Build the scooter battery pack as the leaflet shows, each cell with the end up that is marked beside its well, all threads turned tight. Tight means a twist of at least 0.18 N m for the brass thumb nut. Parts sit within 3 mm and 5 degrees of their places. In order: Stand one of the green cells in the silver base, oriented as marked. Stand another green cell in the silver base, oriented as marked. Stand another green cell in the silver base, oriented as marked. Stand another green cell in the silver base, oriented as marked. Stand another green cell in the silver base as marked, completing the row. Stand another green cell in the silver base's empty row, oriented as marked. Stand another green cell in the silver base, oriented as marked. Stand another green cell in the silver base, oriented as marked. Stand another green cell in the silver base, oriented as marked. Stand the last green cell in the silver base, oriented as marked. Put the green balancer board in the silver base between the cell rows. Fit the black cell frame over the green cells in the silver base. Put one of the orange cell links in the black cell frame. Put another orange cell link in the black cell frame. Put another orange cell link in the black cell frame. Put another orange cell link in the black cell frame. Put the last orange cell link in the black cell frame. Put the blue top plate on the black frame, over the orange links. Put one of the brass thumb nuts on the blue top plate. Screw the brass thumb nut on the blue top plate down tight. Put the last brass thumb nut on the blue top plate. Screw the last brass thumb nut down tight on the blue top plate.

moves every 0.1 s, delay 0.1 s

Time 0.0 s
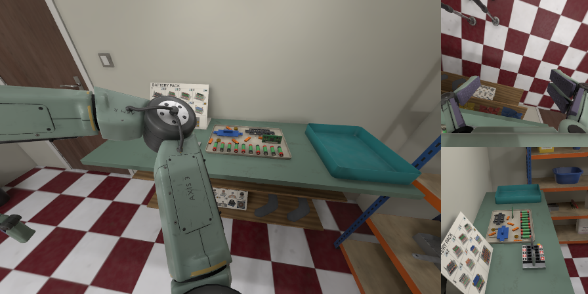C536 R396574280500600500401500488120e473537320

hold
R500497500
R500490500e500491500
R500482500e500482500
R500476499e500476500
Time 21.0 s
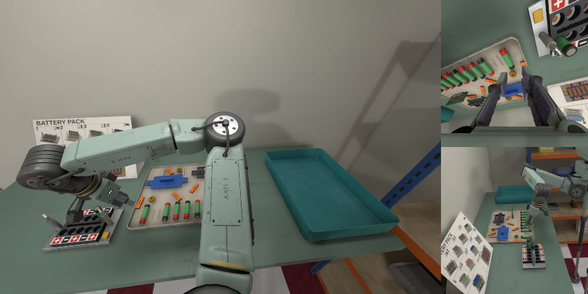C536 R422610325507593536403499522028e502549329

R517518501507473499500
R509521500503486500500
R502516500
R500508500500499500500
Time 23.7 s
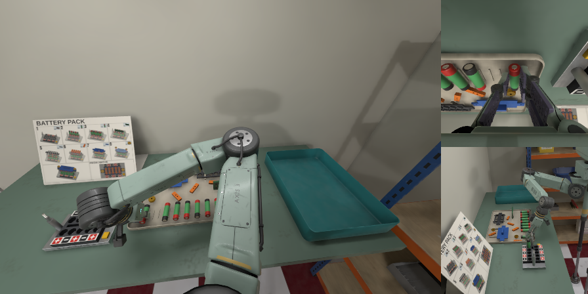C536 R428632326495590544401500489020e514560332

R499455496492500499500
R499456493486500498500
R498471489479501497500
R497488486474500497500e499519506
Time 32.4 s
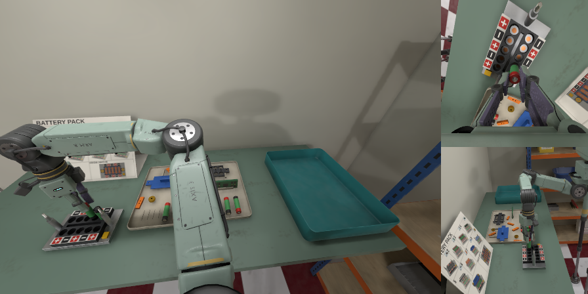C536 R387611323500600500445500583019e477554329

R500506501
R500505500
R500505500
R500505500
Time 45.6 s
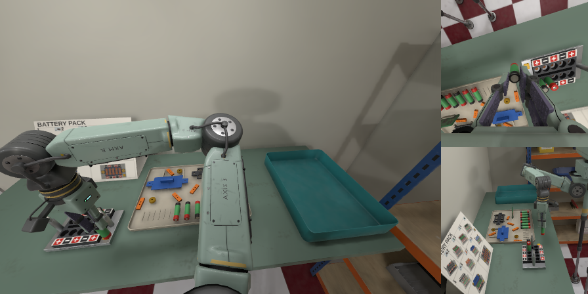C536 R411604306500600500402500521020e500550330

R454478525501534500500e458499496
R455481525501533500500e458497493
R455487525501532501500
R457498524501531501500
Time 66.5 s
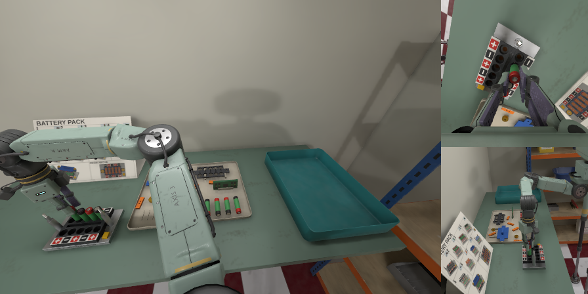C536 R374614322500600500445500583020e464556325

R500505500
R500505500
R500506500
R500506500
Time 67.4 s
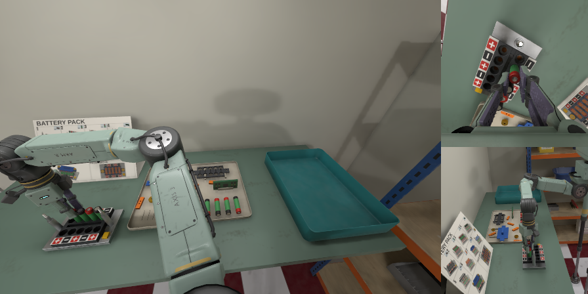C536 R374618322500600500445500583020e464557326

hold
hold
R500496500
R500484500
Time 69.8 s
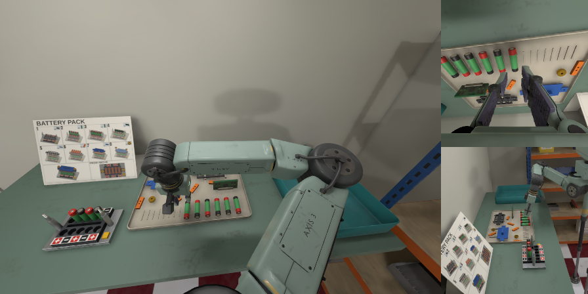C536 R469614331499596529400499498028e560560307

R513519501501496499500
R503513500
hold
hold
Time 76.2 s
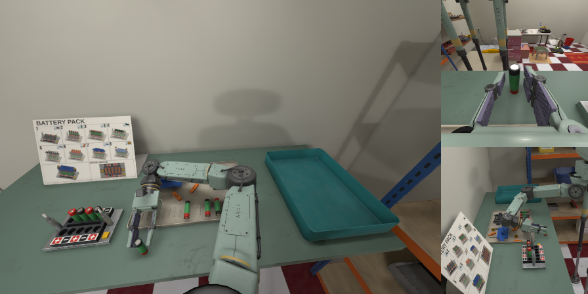C536 R438628303510531406401500490036e517596332

R500499499511500501500
R500497498517500502500
R501496497522500502500
R501496497524500503500e511464499
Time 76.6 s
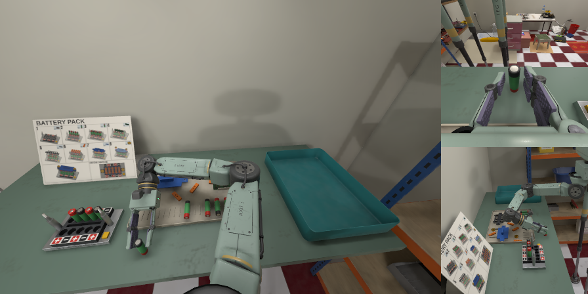C536 R438627302509548413401500489036e519591333

R500496498525500503500
R500497498525500503500
R500496498525500503500
R501496498525500502500
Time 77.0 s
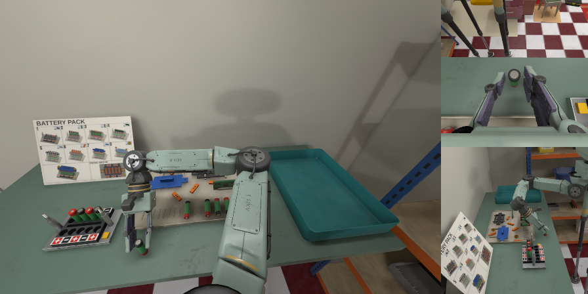C536 R438626301507577436401500489036e524577332

R500496498525500502500
R500496498524500503500
R500495499524500503500
R500495499524500503500
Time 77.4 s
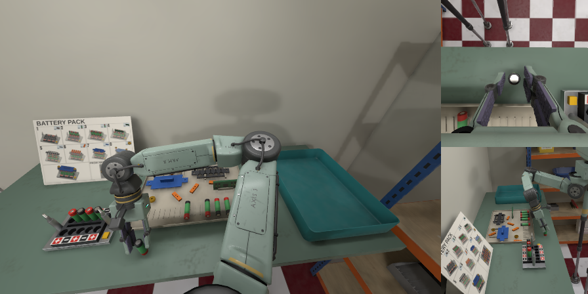C536 R438624300504594467401500489036e526562329

R500495498523500503500e498473492
R501497498517500502500e497490497
R500498499512500501500
R500499500506500501500
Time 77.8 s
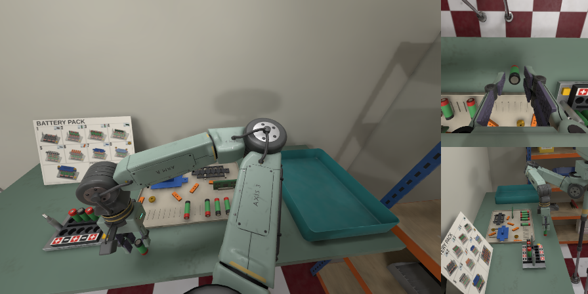C536 R438622300500600497401500489036e525552326

R500499500
hold
hold
R500500500500500500464
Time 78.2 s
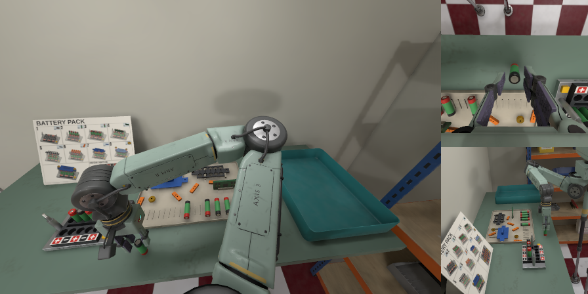C536 R438622300500600500401500489036e525550326

hold
hold
hold
hold
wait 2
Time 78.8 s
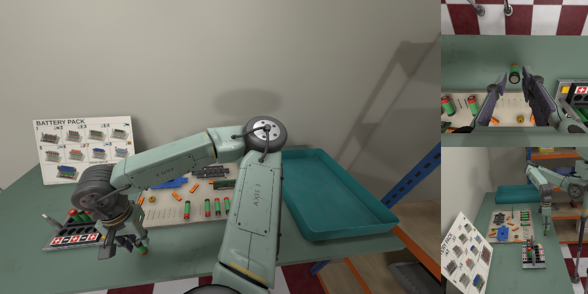C536 R438622300500600500401500489027e525550326

hold
hold
hold
hold
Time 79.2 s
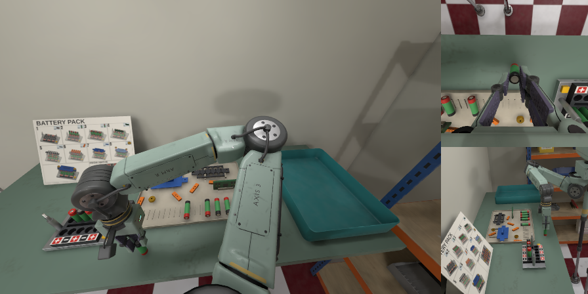C536 R438622300500600500401500489019e525550326

hold
R500498500e499503501
R499488500e499512505
R497476501500502500500e497509504
R487466504500506500500e487494501
R475462508500511499500e475484501
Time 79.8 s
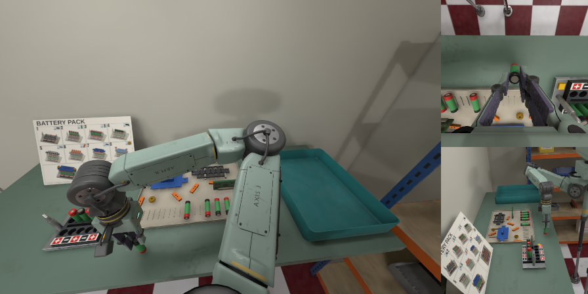C536 R438617300499600500400499490019e525554327

R461467512500517500500e460493507
R452478514500521500500e453496508
R449486515500522500500e451493504
R447485515501523500500e451500504
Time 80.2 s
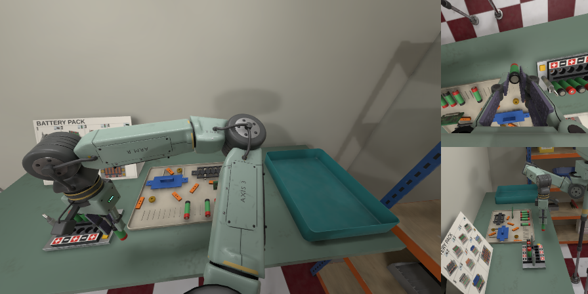C536 R424604304500600500401500512019e510550329

R448485515501523501500e452502501
R449487516501523501500
R448486516501523501500
R448485515501523501500
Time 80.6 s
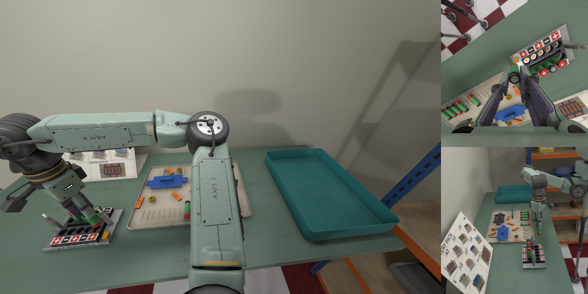C536 R402598311501600499410501544019e489548329

R448486516501523501500
R448488516501523501500
R451499515501521501500
R456512513501519501500
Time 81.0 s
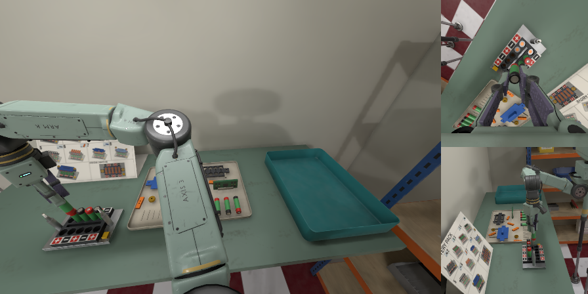C536 R380592317501600499430501571019e469546323

R472532509501513501500
R489545505
R499542502501501501500
R501529501
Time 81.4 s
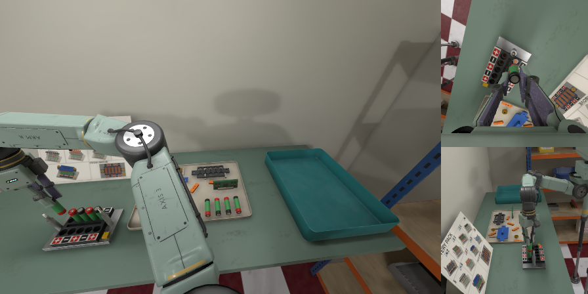C536 R368603321500600500444501583019e457552320

R500515500
R500505500
hold
hold
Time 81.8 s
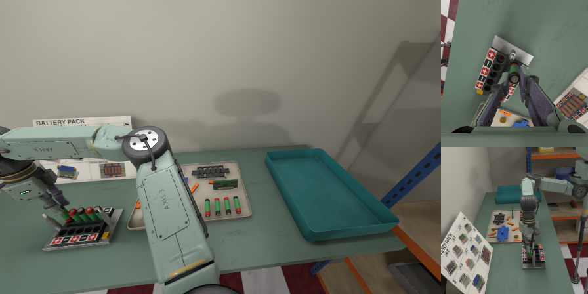C536 R368611321500600500444500583019e458555322

hold
R500502500
R500504501
R500506501
R500506501
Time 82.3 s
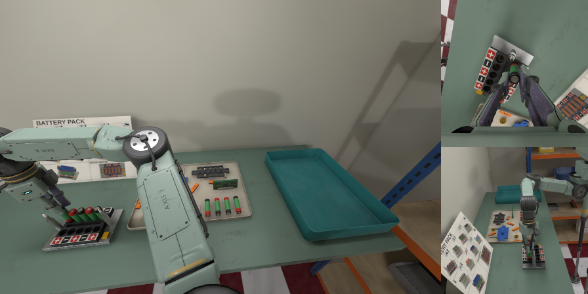C536 R368612321500600500444500583019e458555322

R500506500
R500506500
R500505500
R500505500
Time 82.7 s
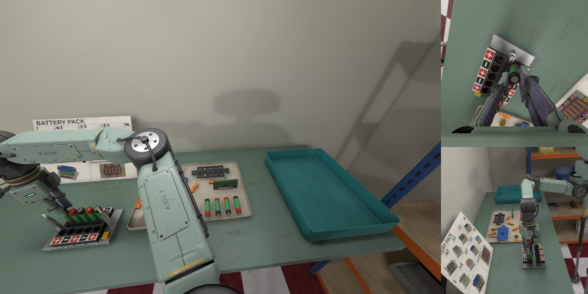C536 R368615321500600500444500583019e458557322

R500506500
R500506500
R500505500
hold
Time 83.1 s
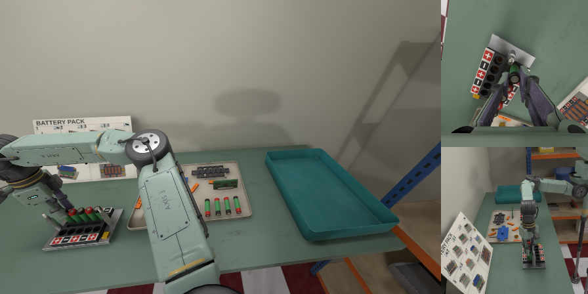C536 R368617321500600500444500583019e458558323

hold
R500500500500500500510
R500500500500500500508
hold
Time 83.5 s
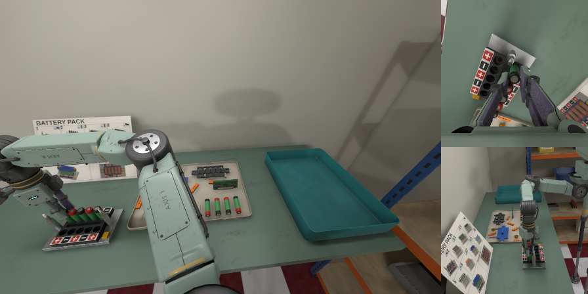C536 R368617321500600500444500583024e458558323

hold
hold
R500491500
R500478500
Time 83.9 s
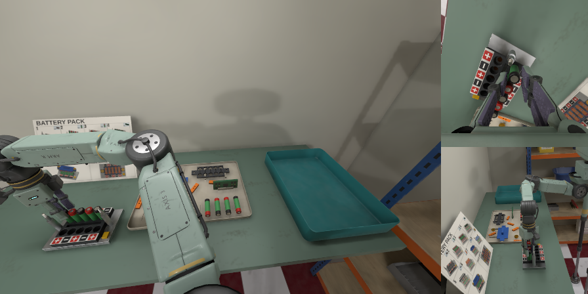C536 R368617321500600500444500583028e458558323

R509466501500497499500
R522461502501493498500
R538469504502489497500
R550487505503485497500
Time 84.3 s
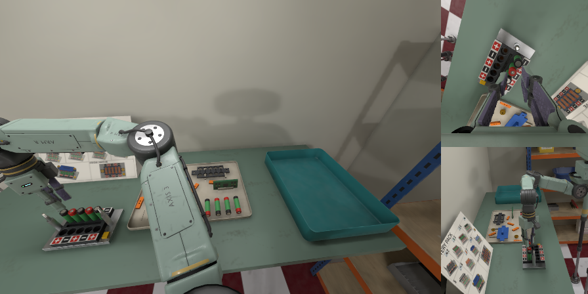C536 R374603322501600501439500579028e461552322

R557500506503482496500
R560504506503481496500
R560504505504482495500
R559504506504482496500
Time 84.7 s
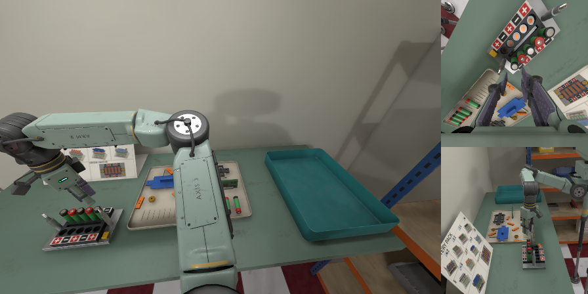C536 R397602324505600507421499562028e481548327

R558504506504482496500
R559504506504482496500
R558504505504482497500
R558504505504482497500
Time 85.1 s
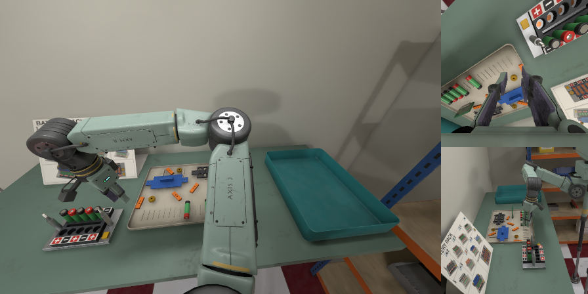C536 R421604326506599516408499539028e504546328

R559504506505481497500
R559504506505481498500
R559504506505482499500
R557505506505483499500
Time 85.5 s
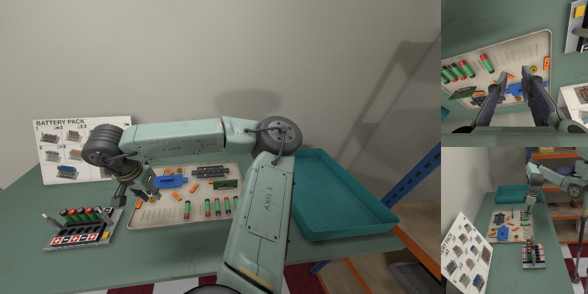C536 R446605329502597524401499513028e531549323

R552514505504484499500
R544526504503486499500
R528531503502491499500
R513529501501496499500
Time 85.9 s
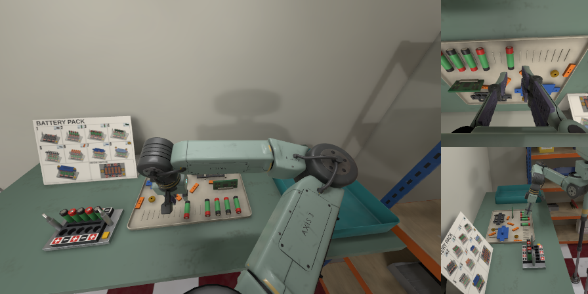C536 R466613331497595530400499491028e556560311

R502519500
hold
R500501500
hold
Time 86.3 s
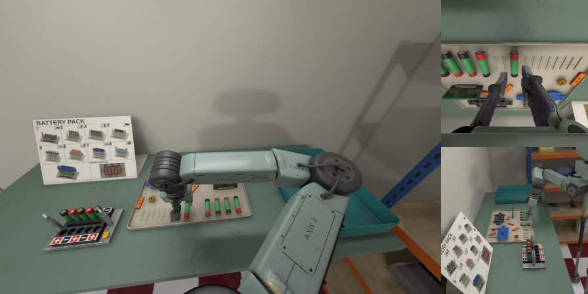C536 R467619331497595531401500489028e560564309

hold
R500507500
R500517500
R500525500
R500527500
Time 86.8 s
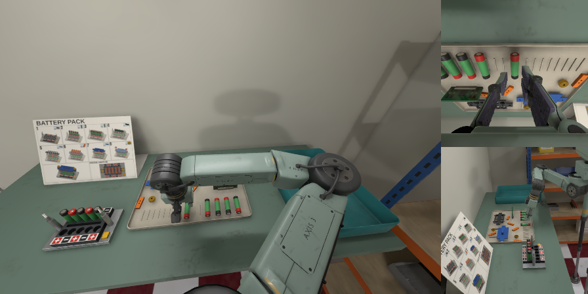C536 R467623331497595530401500490028e560566309

R500522500
R500516500
R500509500
hold
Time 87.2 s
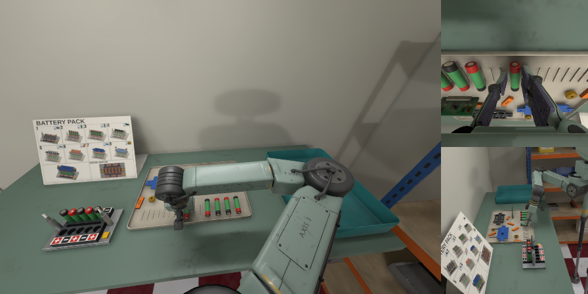C536 R468632331497595530401500490028e560570310

R500500500
hold
R500500500500500500473
hold
hold
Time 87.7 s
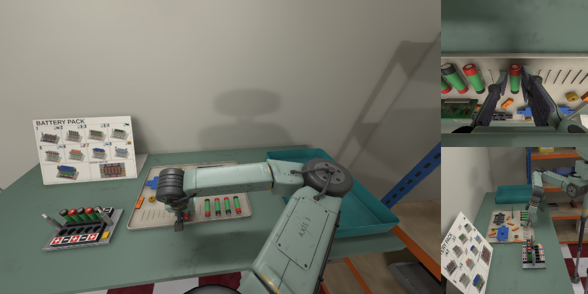C536 R468633331497595531401500490026e560570310

hold
hold
hold
hold
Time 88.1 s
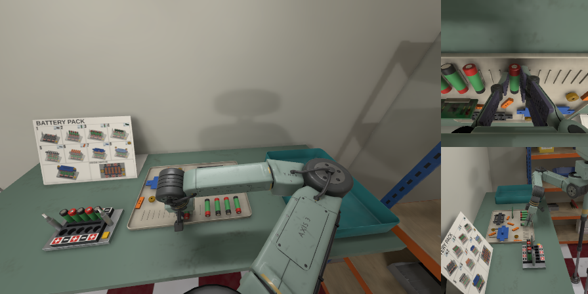C536 R468633331497595531401500489020e560570310

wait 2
R500491500
R500478500
R493470496493500499500
R484469490484500498500e479488516
